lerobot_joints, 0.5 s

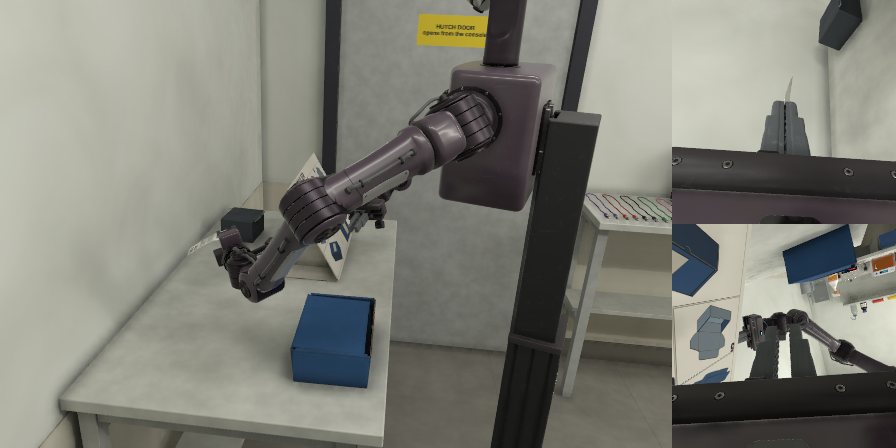R joints 72 56 -130 82 20 59 -112, 434 -162 141, -4 97 -25, -98 1 19, 10. L joints 57 48 -109 73 43 18 4, 635 169 186, 72 -69 -4, -21 -16 -97, 0. Torso joints 893. Base. Camera -154 1207 742, 40 -84 -37, -90 -44 3
{"right_j1.pos": 72.1, "right_j2.pos": 56.0, "right_j3.pos": -130.0, "right_j4.pos": 82.0, "right_j5.pos": 20.1, "right_j6.pos": 58.7, "right_j7.pos": -111.7, "right_grip.pos": 9, "left_j1.pos": 56.6, "left_j2.pos": 47.8, "left_j3.pos": -109.3, "left_j4.pos": 72.6, "left_j5.pos": 43.4, "left_j6.pos": 18.1, "left_j7.pos": 4.5, "left_grip.pos": 0, "t1.pos": 893.2, "forward.pos": 0.0, "left.pos": 0.0, "turn_left.pos": 0.0}

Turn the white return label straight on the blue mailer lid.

{"right_j1.pos": 71.5, "right_j2.pos": 55.8, "right_j3.pos": -129.5, "right_j4.pos": 81.1, "right_j5.pos": 20.3, "right_j6.pos": 59.1, "right_j7.pos": -111.3, "right_grip.pos": 9, "left_j1.pos": 56.6, "left_j2.pos": 47.3, "left_j3.pos": -109.2, "left_j4.pos": 72.0, "left_j5.pos": 43.1, "left_j6.pos": 18.0, "left_j7.pos": 4.7, "left_grip.pos": 0, "t1.pos": 893.3, "forward.pos": -122.8, "left.pos": 48.7, "turn_left.pos": 14.6}
